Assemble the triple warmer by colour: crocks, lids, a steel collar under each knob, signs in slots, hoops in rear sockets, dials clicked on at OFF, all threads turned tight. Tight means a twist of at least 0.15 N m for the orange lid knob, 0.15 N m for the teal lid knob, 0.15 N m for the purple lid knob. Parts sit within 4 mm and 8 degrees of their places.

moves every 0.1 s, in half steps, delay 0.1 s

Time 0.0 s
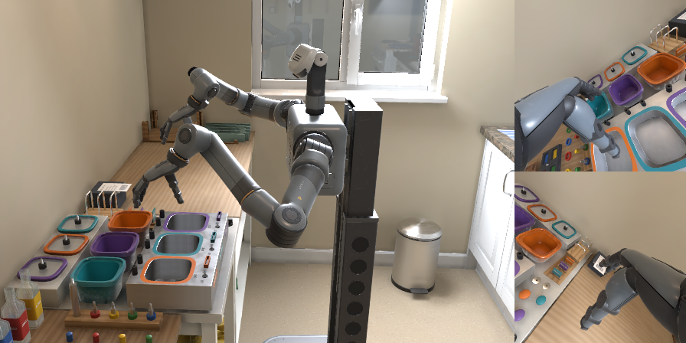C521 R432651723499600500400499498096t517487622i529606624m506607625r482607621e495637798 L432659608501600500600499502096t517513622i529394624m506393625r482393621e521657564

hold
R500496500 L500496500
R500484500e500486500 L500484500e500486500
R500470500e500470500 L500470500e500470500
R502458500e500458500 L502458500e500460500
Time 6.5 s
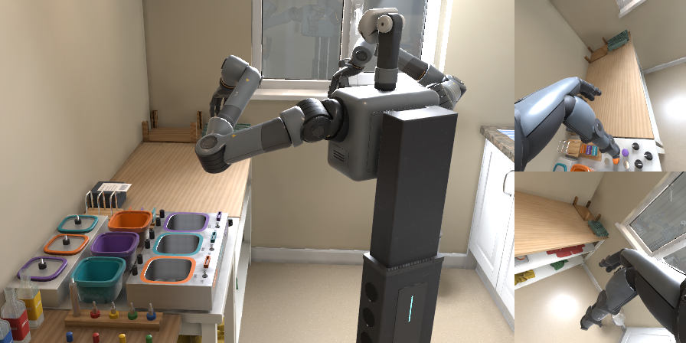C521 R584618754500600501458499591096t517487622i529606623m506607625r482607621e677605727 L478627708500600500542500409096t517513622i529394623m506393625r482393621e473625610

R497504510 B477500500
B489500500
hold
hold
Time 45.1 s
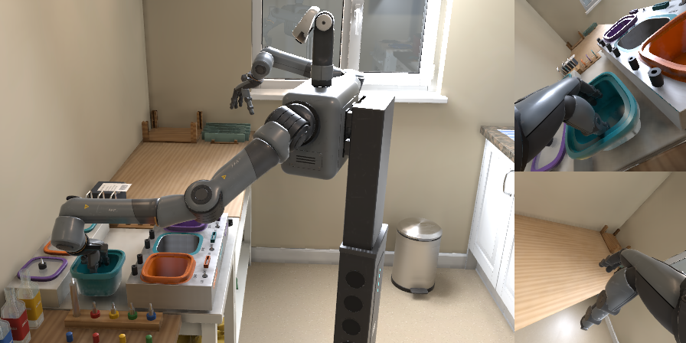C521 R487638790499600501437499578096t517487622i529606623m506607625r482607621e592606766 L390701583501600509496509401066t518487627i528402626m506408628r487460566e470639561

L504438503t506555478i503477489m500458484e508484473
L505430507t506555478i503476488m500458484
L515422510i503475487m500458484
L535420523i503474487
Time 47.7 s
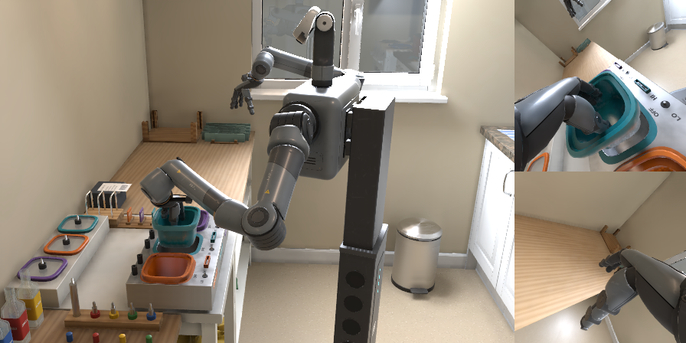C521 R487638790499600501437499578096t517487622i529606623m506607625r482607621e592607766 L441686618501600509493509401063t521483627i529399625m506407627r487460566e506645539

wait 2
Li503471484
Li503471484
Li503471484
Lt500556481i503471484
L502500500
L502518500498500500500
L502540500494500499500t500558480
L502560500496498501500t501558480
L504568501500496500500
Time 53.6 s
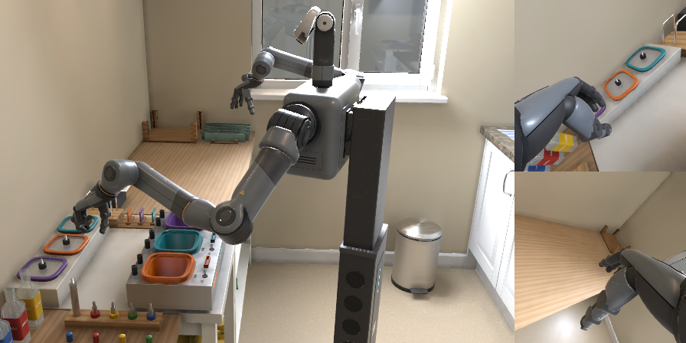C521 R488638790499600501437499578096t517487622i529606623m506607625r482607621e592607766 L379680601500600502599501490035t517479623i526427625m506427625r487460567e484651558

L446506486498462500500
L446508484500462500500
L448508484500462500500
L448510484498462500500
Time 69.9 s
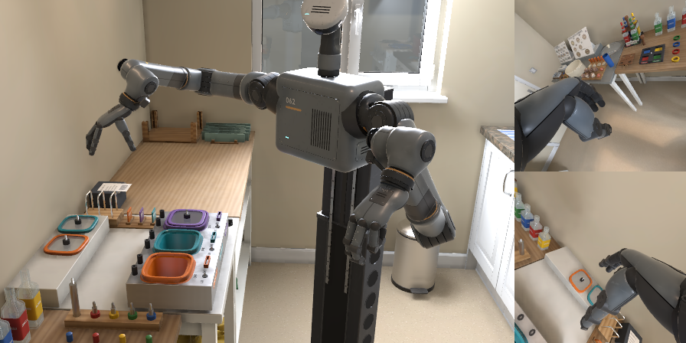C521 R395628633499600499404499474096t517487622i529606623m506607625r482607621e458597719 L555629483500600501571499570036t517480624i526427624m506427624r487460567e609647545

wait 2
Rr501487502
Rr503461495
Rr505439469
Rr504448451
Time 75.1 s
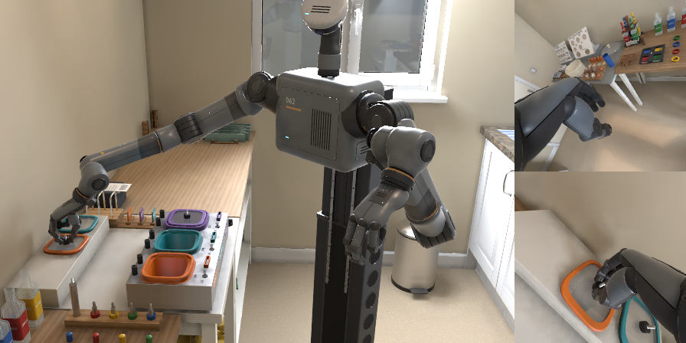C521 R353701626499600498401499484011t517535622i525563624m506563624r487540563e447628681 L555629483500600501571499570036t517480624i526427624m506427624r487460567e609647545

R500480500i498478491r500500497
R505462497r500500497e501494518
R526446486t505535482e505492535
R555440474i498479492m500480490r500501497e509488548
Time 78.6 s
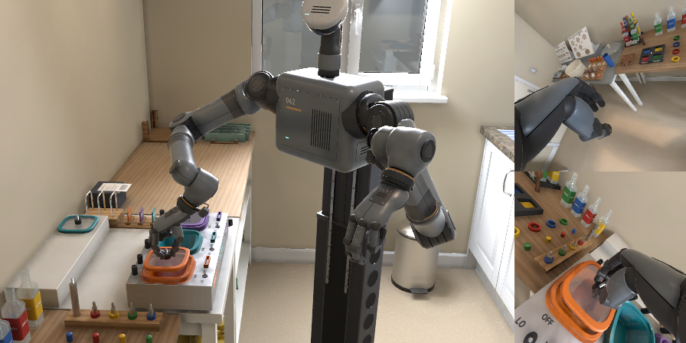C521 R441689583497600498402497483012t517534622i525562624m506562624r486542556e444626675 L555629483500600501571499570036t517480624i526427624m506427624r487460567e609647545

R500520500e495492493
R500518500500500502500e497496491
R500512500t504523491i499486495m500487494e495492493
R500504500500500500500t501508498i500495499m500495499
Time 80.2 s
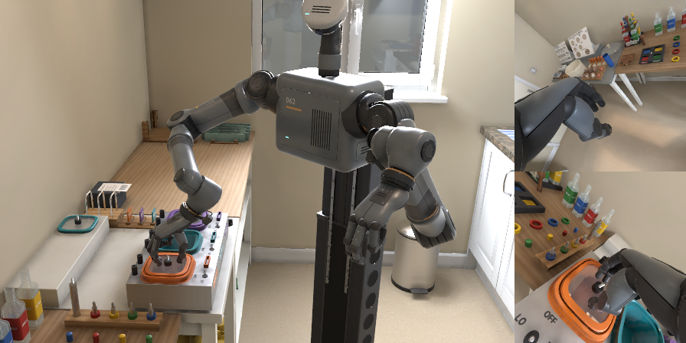C521 R441693583495600497402495482040t517516623i526573625m506573625r487540566e443624673 L555629483500600501571499570036t517480624i526427624m506427624r487460567e609647545

Rt500499500
R500500500t500500501
R500482500t500501501
R500458500t500502501
R500432500t500503500
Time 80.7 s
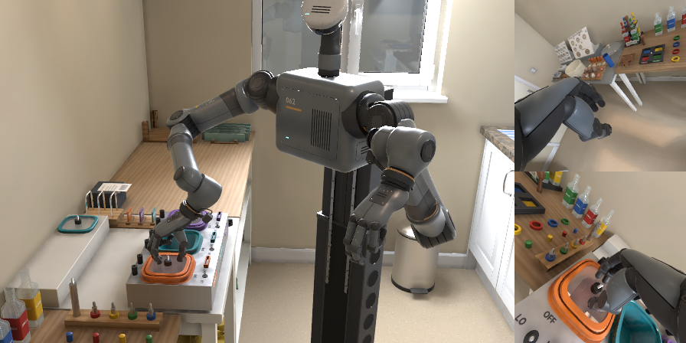C521 R441687583495600497402495482039t517517624i526573625m506573625r487540566e442622674 L555629483500600501571499570036t517480624i526427624m506427624r487460567e609647545

R497418504t500503499
R483418518
R467426533
R450436547t500501500
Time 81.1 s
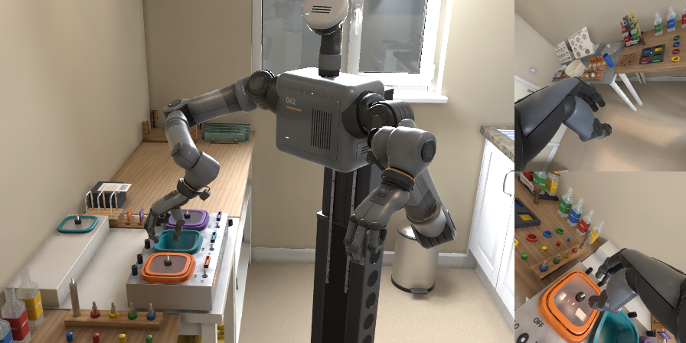C521 R436670588495600497402495482036t517520623i526573625m506573625r487540566e439612679 L556629483500600501571499570036t517480624i526427624m506427624r487460567e609647545

R441444556e504444567
R438448559
R441450558
R439448558
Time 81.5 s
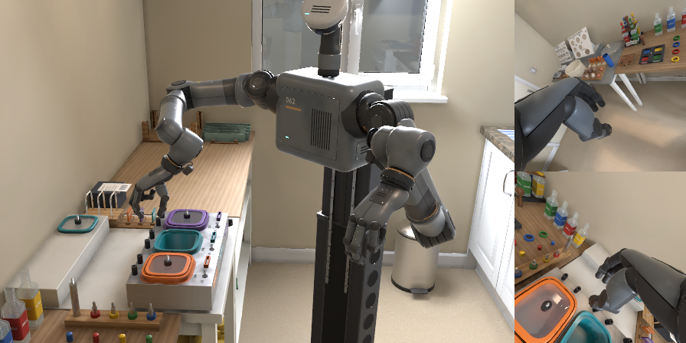C521 R424660599495600497402495482036t517521624i526573625m506573625r487540566e441598694 L555629483500600501572499570036t517480624i526427624m506427624r487460567e609647545

R441448556
R446452550
R455462544
R469474532
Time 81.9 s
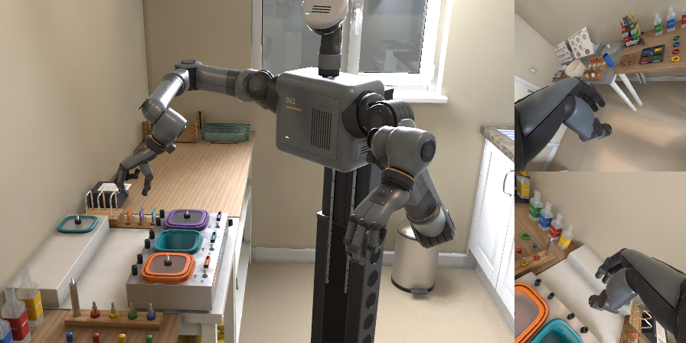C521 R413650610495600497402495482036t517521624i526573625m506573625r487540566e446585704 L555629483500600501571499570036t517480624i526427624m506427624r487460567e609647545

R481484517
hold
hold
R500500500
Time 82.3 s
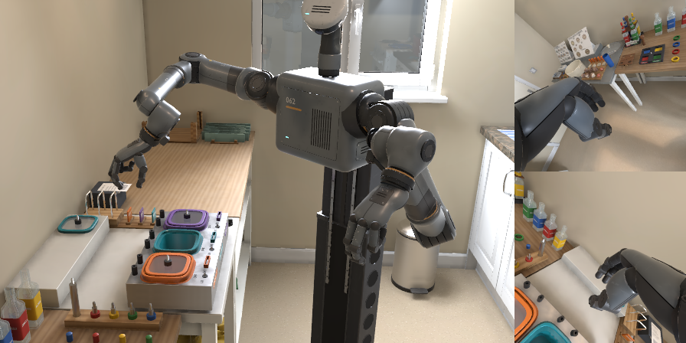C521 R410648612495600497402495482036t517521624i526573625m506573625r487540566e448582706 L555629483500600501571499570036t517480624i526427624m506427624r487460567e609647545

hold
hold
R502502500
R507504497499498496500
R515508496497498491500
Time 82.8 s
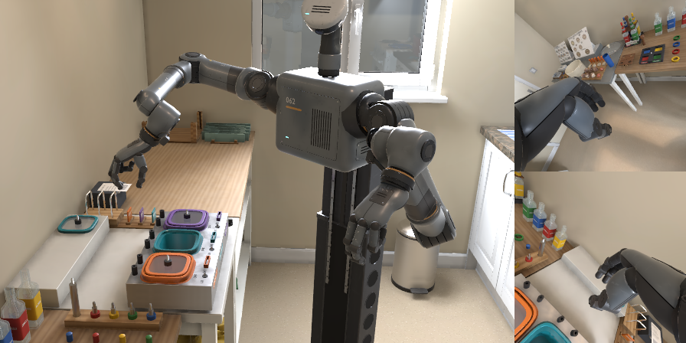C521 R411648612496600497402495482036t517521624i526573625m506573625r487540566e448582706 L555629483500600501571499570036t517480624i526427624m506427624r487460567e609647545

R523510493494498487500
R532512491492498483500
R541512486489496478500
R549512481486496474500
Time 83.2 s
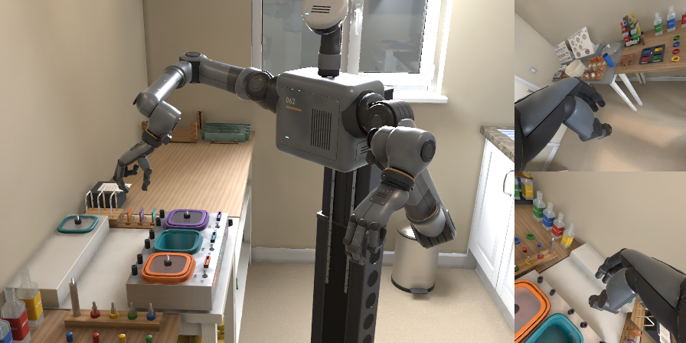C521 R417650610507600493402505480036t517521624i526573625m506573625r487540566e448582706 L555629483500600501571499570036t517480624i526427624m506427624r487460567e609647545

R556510478482496471500
R561508473479498466500
R565502469477500464500
R566492465473502462500
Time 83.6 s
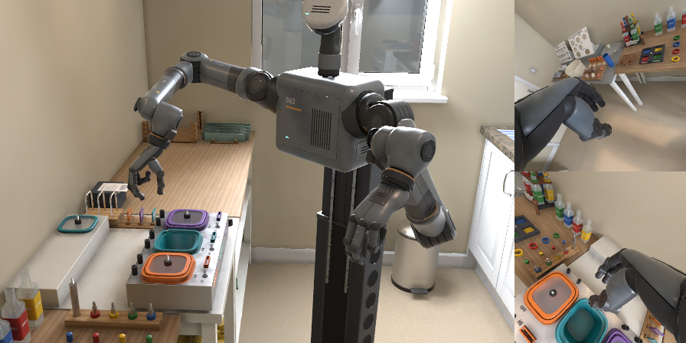C521 R430652604530593480406524475036t517521624i526573625m506573625r487540566e449582708 L555629483500600501571499570036t517480624i526427624m506427624r487460567e609647545

R562482463470504459500
R559472460466508456500
R549462457464514454500
R537454457462520454500
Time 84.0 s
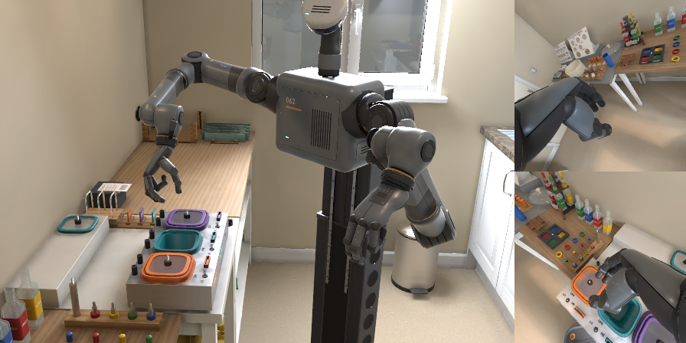C521 R445647595555573459416546471036t517521624i526573625m506573625r487540566e451582710 L555629483500600501571499570036t517480624i526427624m506427624r487460567e609647545

R521446457460524454500
R500442460460532454500
R477440464460540454500
R456444473464546456500e510500512
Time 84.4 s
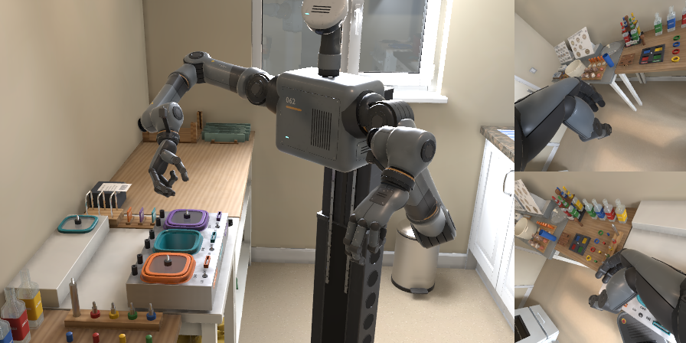C521 R448634585562536430430565471036t517521624i526573625m506573625r487540566e453583712 L555629483500600501571499570036t517480624i526427624m506427624r487460567e609647545

R434454482466552456500e509496507
R412462491468560455500e507500507
R393464500467570449500e507512509
R379462510463580438500
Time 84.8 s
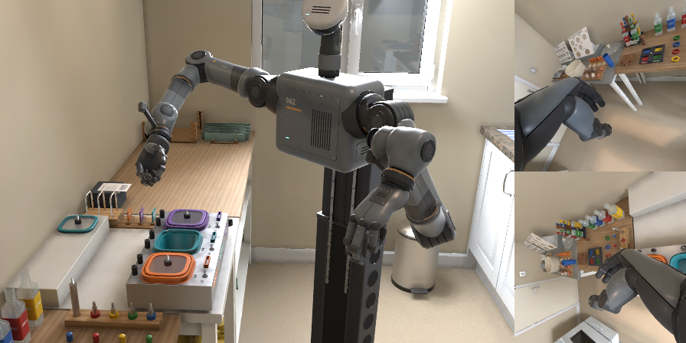C521 R428621581527493404448583480036t517521624i526573625m506573625r487540566e454583714 L556629483500600501571499570036t517480624i526427624m506427624r487460567e609647545

R373474527462588430500
R373498550463592424500e506540511
R382532573468594420500e508546515
R399564596472594415500e510546514
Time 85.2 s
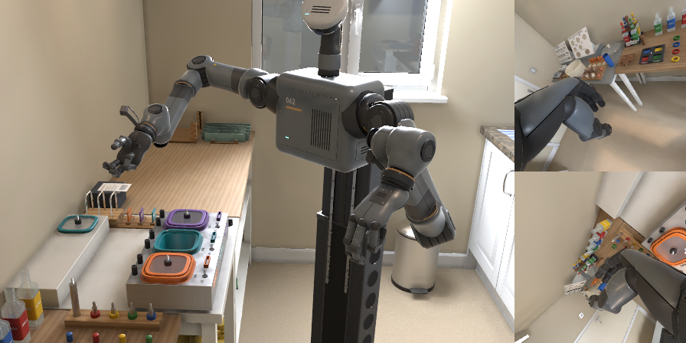C521 R401618589462474411481596480036t517521624i526573625m506573625r487540566e456590717 L555629483500600501571499570036t517480624i526427624m506427624r487460567e609647545

R419570605465594410500e512548512
R441554596451592410500e514548512
R458530577442586418500e513546508
R472520567440580426500e513544506
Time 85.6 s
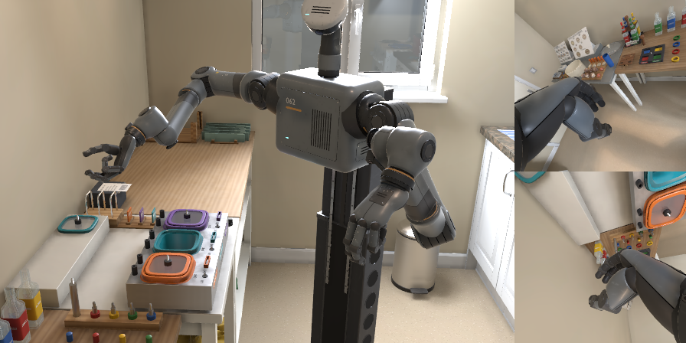C521 R383632611408501462522583450036t517521624i526573625m506573625r487540566e459600719 L555629483500600501571499570036t517480624i526427624m506427624r487460567e609647545

R483520560441576433500e513538506
R491522557445572437500e515536506
R500522553446570439500e516536504
R507524548450568442500e516532504
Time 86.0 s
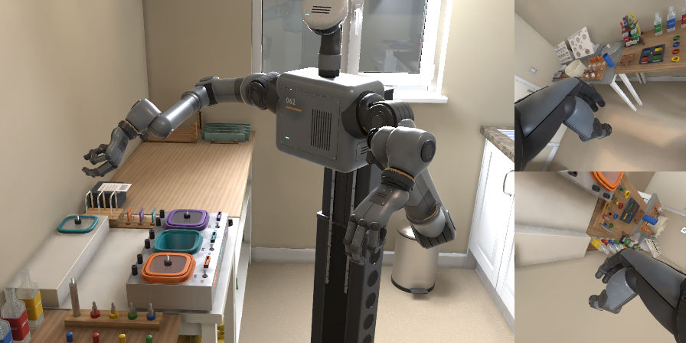C521 R379638626410544505515541410036t517521624i526573625m506573625r487540566e462608721 L555629483500600501571499570036t517480624i526427624m506427624r487460567e609647545

R512522542452564444500e516530504
R515518537455560449500e518528505
R517516533460556454500e516522504
R518512529464554456500e514522502
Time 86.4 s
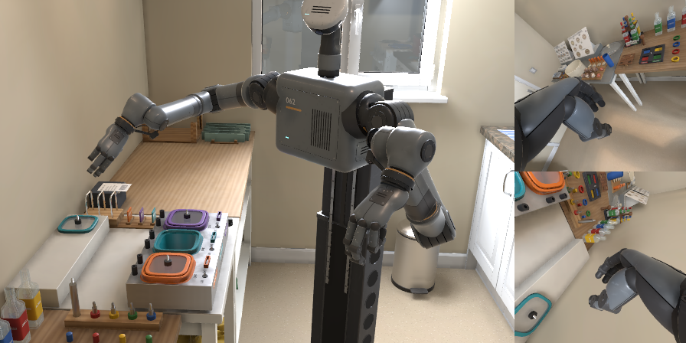C521 R384644636447583518475505403036t517521624i526573625m506573625r487540566e466614722 L555629483500600501571499570036t517480624i526427624m506427624r487460567e609647545

R518510525468548459500e514522502
R517508521471542463500e512520500
R515506519475538466500e512514502
R514504516478534470500e510510501
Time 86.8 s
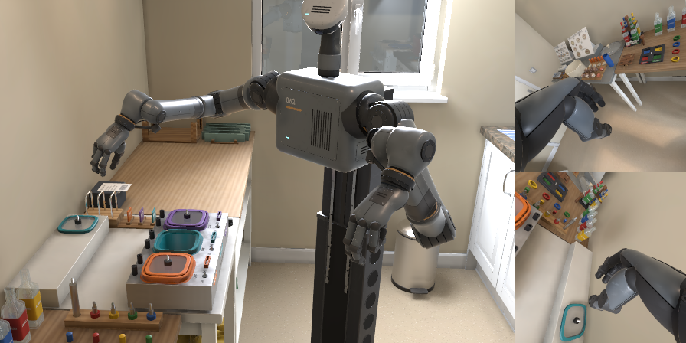C521 R388647641479597509445496417036t517521624i526573625m506573625r487540566e469618722 L555629483500600501571499570036t517480624i526427624m506427624r487460567e609647545

R512502514484528475500
R511502510487524480500
R507500507490518484500
R505502505494512489500
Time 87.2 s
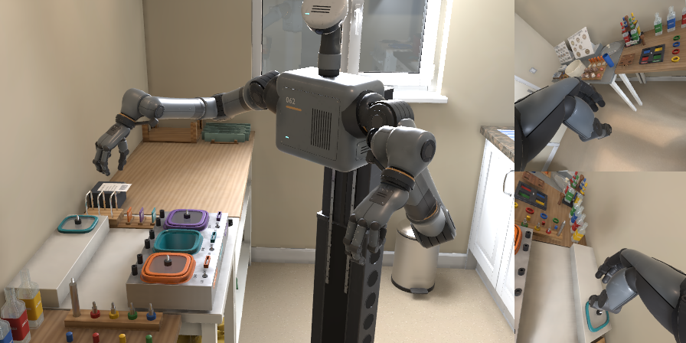C521 R391647643495600501431497428036t517521624i526573625m506573625r487540566e471621723 L555629483500600501571499570036t517480624i526427624m506427624r487460567e609647545

R504500503495508493500
R502500502
hold
hold
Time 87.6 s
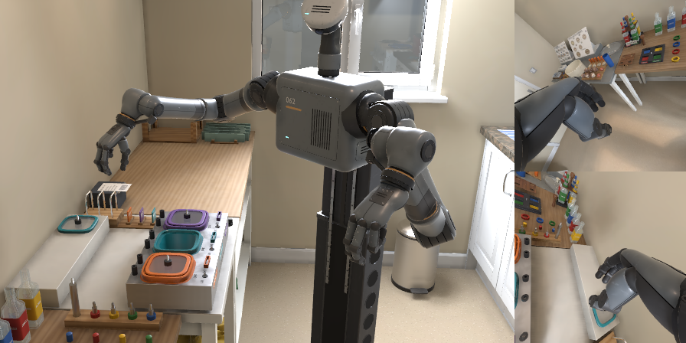C521 R392648643499600498428498431036t517521624i526573625m506573625r487540566e472621723 L555629483500600501571499570036t517480624i526427624m506427624r487460567e609647545

R489494504
R476492511
R456510522
R439534529
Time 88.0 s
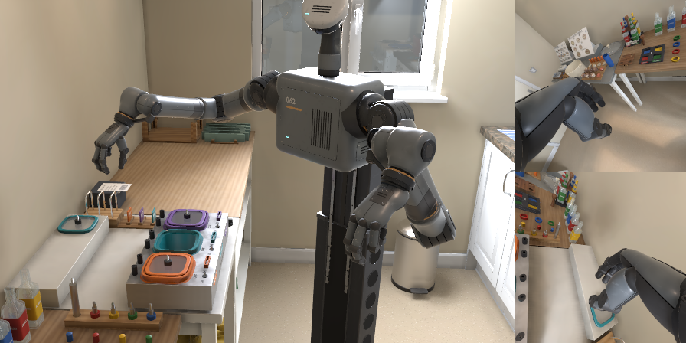C521 R387648646499600498428498431036t517521624i526573625m506573625r487540566e470621722 L556629483500600501571499570036t517480624i526427624m506427624r487460567e609647545

R430550532
R430558532
R432564532
R435568531
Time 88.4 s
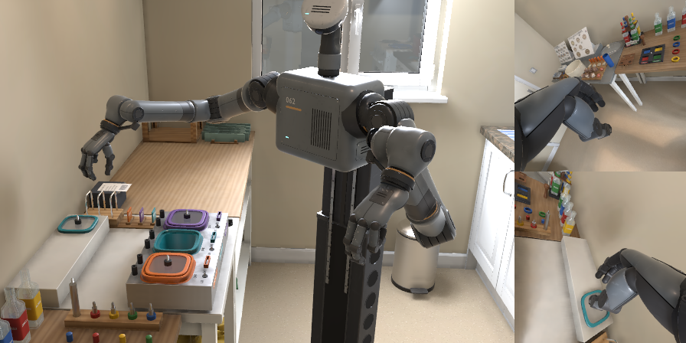C521 R371660653499600498428499431036t517521624i526573625m506573625r487540566e465622716 L555629483500600501571499570036t517480624i526427624m506427624r487460567e609647545

R437570529
R439572529
R444576526
R448580524
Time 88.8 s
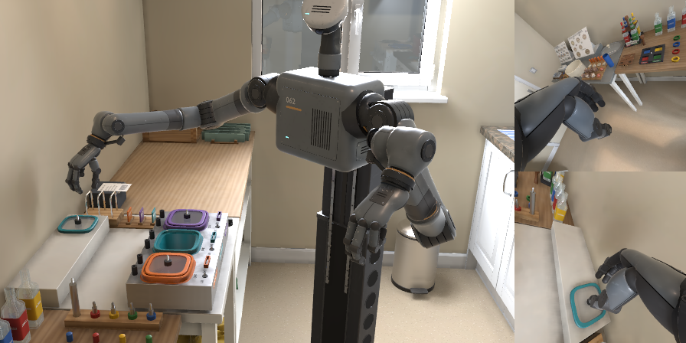C521 R359673658499600498428498431036t517521624i526573625m506573625r487540566e458625707 L555629483500600501571499570036t517480624i526427624m506427624r487460567e609647545

R459574520
R472566512
R485546506
R493526503
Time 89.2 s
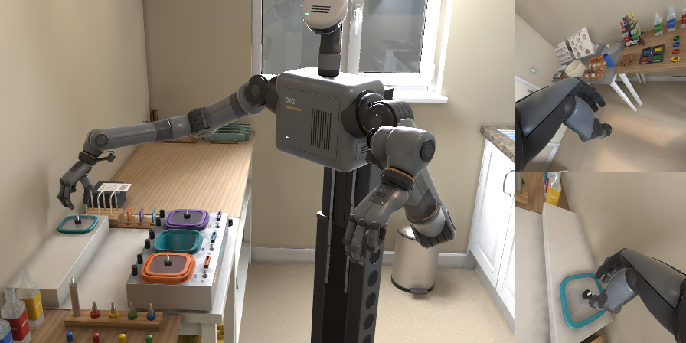C521 R351689662499600498428498431036t517521624i526573625m506573625r487540566e454628697 L555629483500600501571499570036t517480624i526427624m506427624r487460567e609647545

R500510500
hold
hold
hold
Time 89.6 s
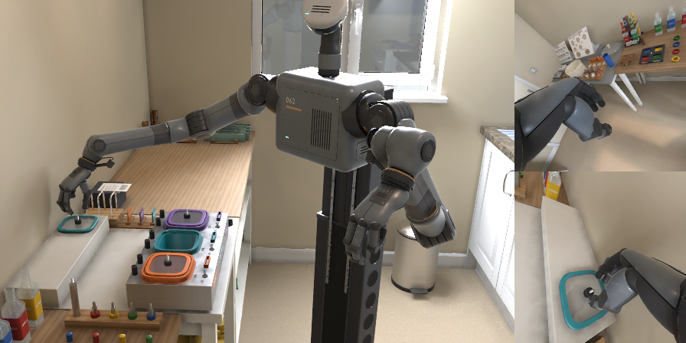C521 R351691662499600499428498431036t517521624i526573625m506573625r487540566e454629697 L555629483500600501571499570036t517480624i526427624m506427624r487460567e609647545

hold
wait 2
R500514502
R500530502
R500540500
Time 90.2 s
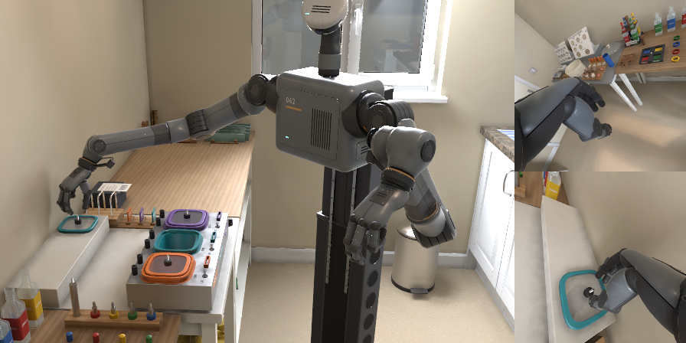C521 R351693662499600499428498431036t517521624i526573625m506573625r487540566e453629695 L556629483500600501571499570036t517480624i526427624m506427624r487460567e609647545

R498540500t500503500i500497500m500497500
R500532500t500508500i499492500m500492500
R500518500t500512500i499488500m500488500
R502508500t500511500i499489500m500489500
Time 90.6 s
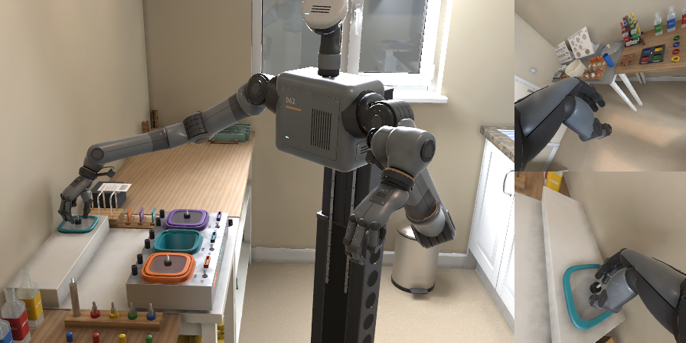C521 R350701662499600498428498431022t517527624i525566625m506566625r487540566e452631691 L555629483500600501571499570036t517480624i526427624m506427624r487460567e609647545

Rt501509497i500495498m500495498r500500499
Rt502521492i499490496m500492495r500500497
Rt503528488i499488495m500489494
Ri499486495m500489494r500500497
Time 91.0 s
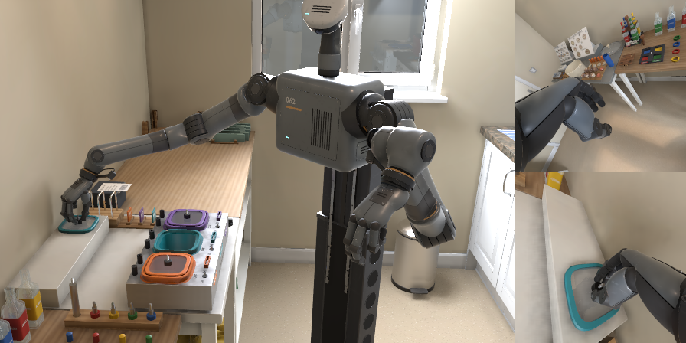C521 R351701662499600499428498431013t517533622i525563624m506562623r487540565e453631691 L555629483500600501571499570036t517480624i526427624m506427624r487460567e609647545

Rt504528488i499484494m500486494r500500497
Rt504529487i499483494m500485494
Rt504530487i499482494r500500497
R500488500t504531486m500484493r500500497
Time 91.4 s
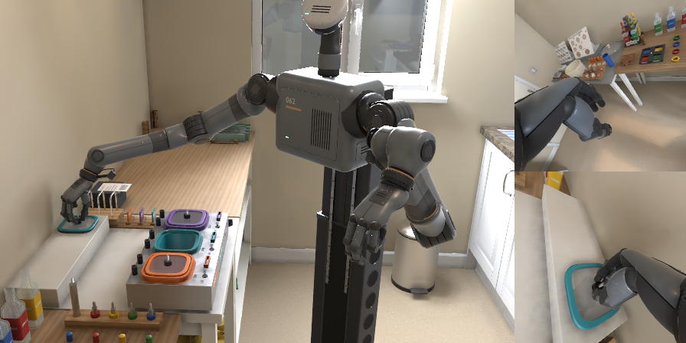C521 R351701662499600498428498431012t517533622i525562624m506562624r487540561e453631691 L555629483500600501571499570036t517480624i526427624m506427624r487460567e609647545

R500468500t505532485i499482493m500484492
R515452494r500501498
R541442480t504530486m500485492r500501498
R567444470500502500500t505532485m500484492e548496582
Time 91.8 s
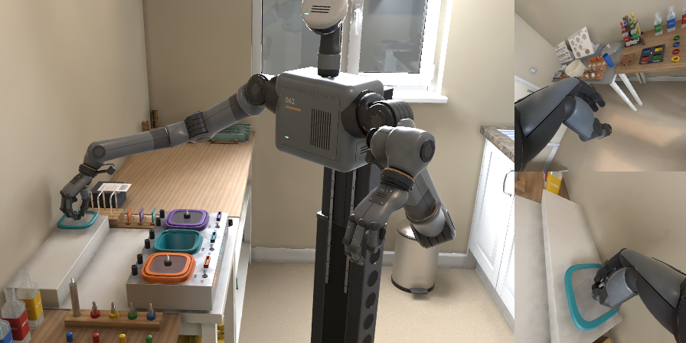C521 R353694661499600499428498431012t517534622i525562624m506561624r487541558e457630700 L555629483500600501571499570036t517480624i526427624m506427624r487460567e609647545

R587452461r500501499
R596466456
R596472454500502500500t505531486r500502499
R596478452t505530486i499483493m500485492
